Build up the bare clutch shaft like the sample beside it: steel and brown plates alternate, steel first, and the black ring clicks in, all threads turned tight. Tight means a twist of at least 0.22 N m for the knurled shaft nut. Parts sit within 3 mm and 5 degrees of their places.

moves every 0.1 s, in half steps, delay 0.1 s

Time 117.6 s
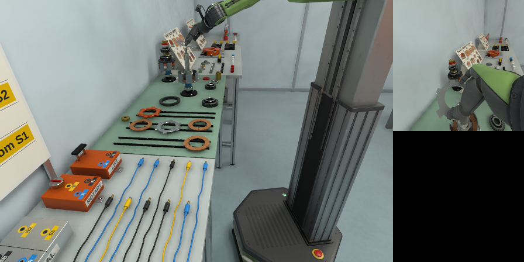C531 R484556568432573500495495600052t515502625i513593625m506545563r490542556e581499571

R496556498501500482500
R496572498500498476500
R496588496500494474500
R494590498498492476500
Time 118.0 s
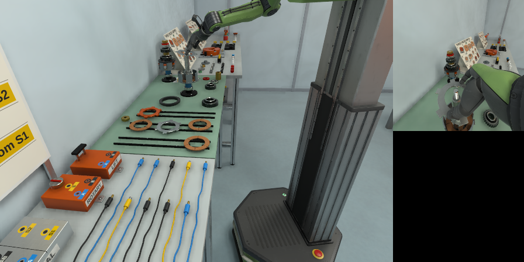C531 R483569568443582501495496600052t515502625i513593625m506545563r490542556e583517562

R496586500497492480500
R498574502497494484500
R498554502497496488500
R498536500499498492500
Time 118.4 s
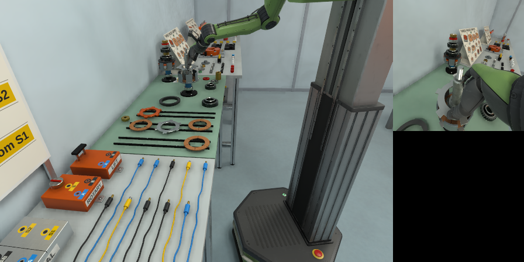C531 R483586568455589496489499599052t515502625i513593625m506545563r490542556e581530552

R500522498498498496500
R500518500498500498500t502544493i505455493m500500499r500501500
R500510500t502534497i504466498m500499502r500500502
Rt500512501i502487502m500499507r500499505
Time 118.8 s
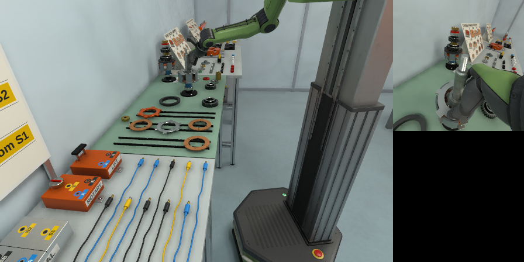C531 R483591568458590495488500599052t515502625i513593625m506545563r490542556e579533548

Rt500497500i502502501m500500508r500497507
Rt500495500i501505500m500501507r500498507
Rt500494499i500506499m500500505r500499505
Rt500496499i500504499
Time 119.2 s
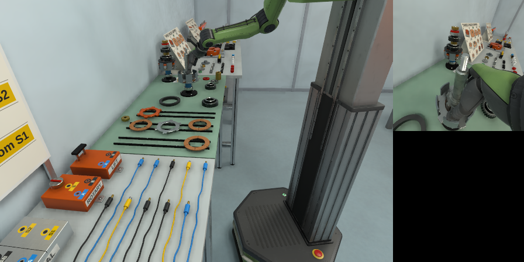C531 R483591568458590495488500599056t515499625i515595626m506545572r490540564e579533548

Rm500499502
Ri500499500
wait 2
R514478501502504500500
R530456502506508502500
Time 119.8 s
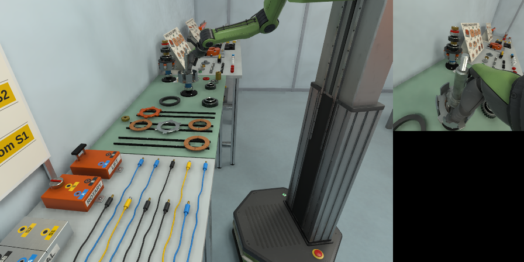C531 R483591568458590495488500599059t515496624i515597625m506543574r490540566e579533548

R552444505506514502500
R566448498506516502500
R564468464500502500500
R555492425494484498500
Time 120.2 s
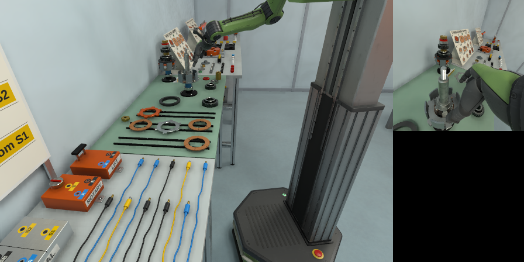C531 R494580568456590503498496600059t515496624i515597625m506543574r490540566e585525556

R542514405488470493500
R533526398489464491500
R527534400489460491500
R524538401489460491500
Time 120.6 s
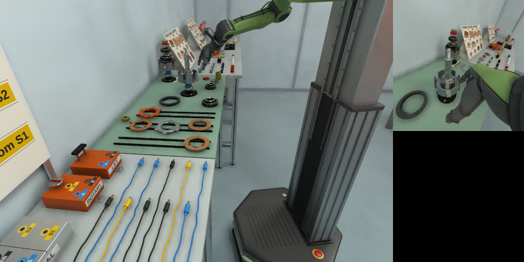C531 R501582551460591490480502598059t515496624i515597625m506543574r490540566e594523556

R520540403490460493500
R518540405492460495500
R514540405494458500500
R510540404494458502500
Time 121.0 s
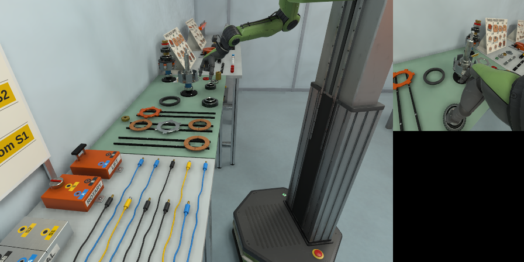C531 R506591529471591472450510586059t515496624i515597625m506543574r490540566e601532546

R504542402498460504500
R500542400500460506500
R495544395501460508500
R489544391503462510500
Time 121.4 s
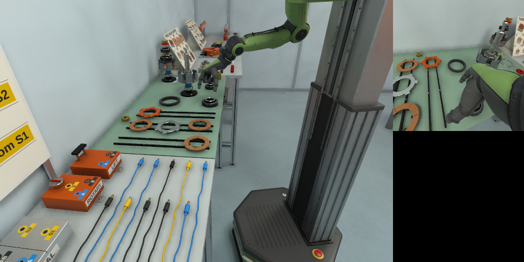C531 R506599508478590463427510568059t515496624i515597625m506543574r490540566e607542529

R483544391505464510500
R481542395505468510500
R481534415503476508500
R486526439502486506500
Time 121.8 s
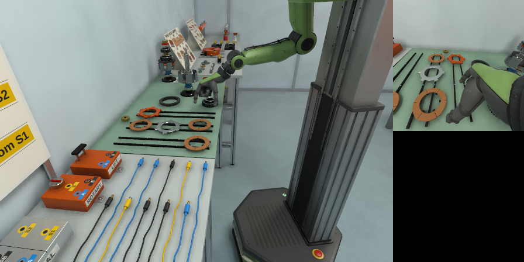C531 R503607490480590462414503551059t515496624i515597625m506543574r490540566e606550507

R492514467
R499504488500498500500
R500500498
R502500500500500500500
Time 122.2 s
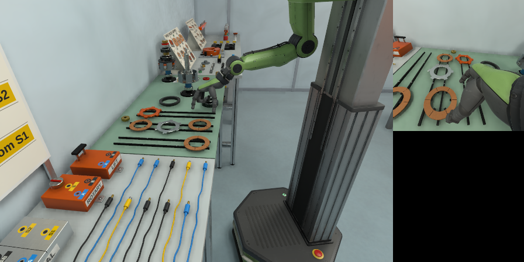C531 R501610481480590461411500545059t515496624i515597625m506543574r490540566e604552499

hold
R500502496
R493510486500498498500
R488520471500496496500
